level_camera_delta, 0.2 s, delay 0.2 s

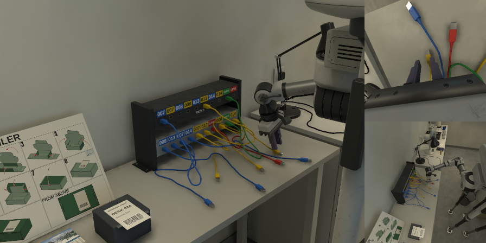R 338 654 1345, 28 95 12, -65 28 -71, 24. Camera 1457, -1 38 93, 100 3 0

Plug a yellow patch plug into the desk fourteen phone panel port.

R497506501483509488500
